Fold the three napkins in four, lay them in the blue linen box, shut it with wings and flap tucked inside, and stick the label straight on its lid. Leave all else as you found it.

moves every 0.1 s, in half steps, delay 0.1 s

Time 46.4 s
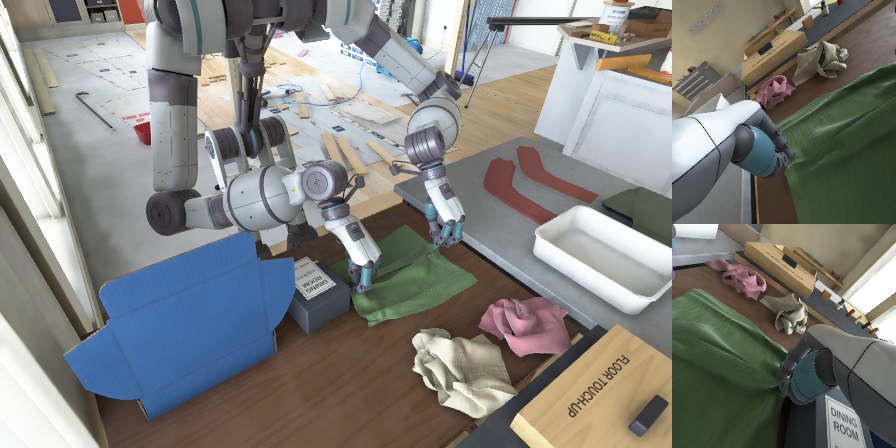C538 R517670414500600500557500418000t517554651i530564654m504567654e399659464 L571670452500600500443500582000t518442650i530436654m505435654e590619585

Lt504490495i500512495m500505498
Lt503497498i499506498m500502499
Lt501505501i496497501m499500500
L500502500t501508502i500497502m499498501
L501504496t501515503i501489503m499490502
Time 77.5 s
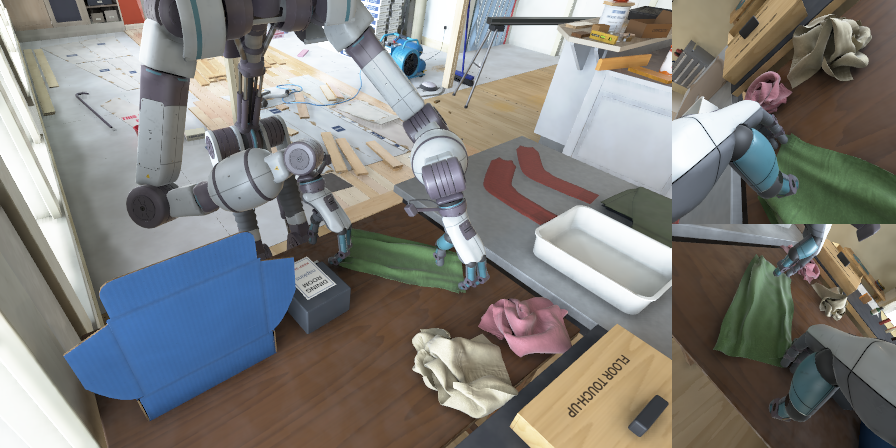C538 R497675449478598500575517437060t521518653i530599654m506598654e383660473 L577675429500598521437484576059t521482653i530403654m506402654e575635551

hold
L500506498
hold
R500492500 L500496500i500495500
R500476500 L500480500
R500464498500498498500 L502468498500498502500
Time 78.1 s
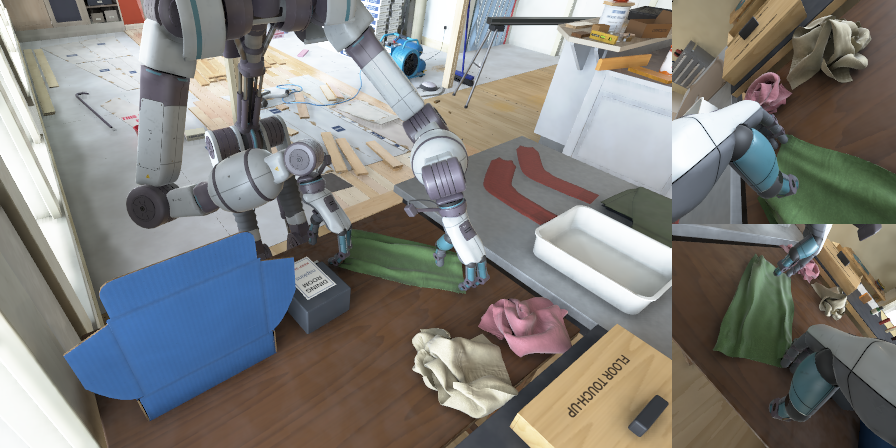C538 R497675449478598501575517437060t521518653i530599654m506598654e383660473 L577675429500598522437483576060t521482653i530400655m506402654e575635551

R502462498503498497500 L502464498498496502500i500503500
R503470497505496495500 L499470506493490503500i500504500
R508474494506492491500 L495472511489486502500i500504500
R515476487509490488500 L491476521485480503500
R525474481512488484500 L487476530483478504500
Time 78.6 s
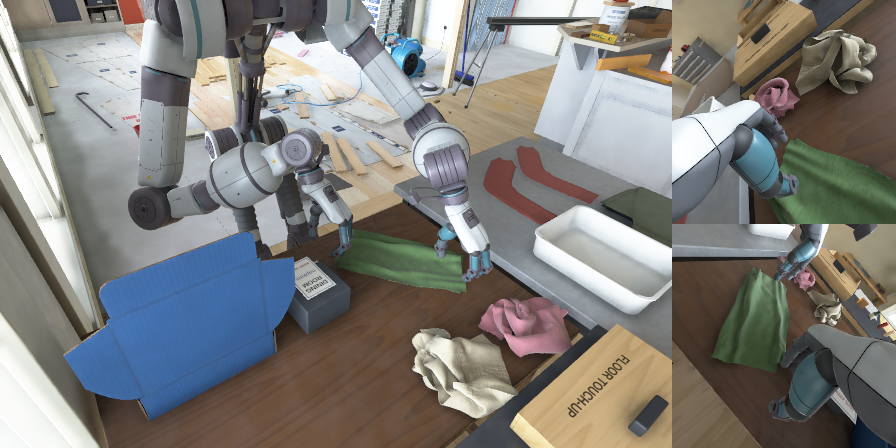C538 R498667448482598503578516440060t521518653i530599654m506598654e385659471 L577667429498598517433485573060t521482653i530401655m506402654e576634551

R539476472512488484500 L480476543481476504500
R551478464512486482500 L474478554481476504500e488518563
R564482459512488482500 L467482564481474504500
R572484453512488482500 L463486572481474504500
R577488450510488484500 L458490577483476504500
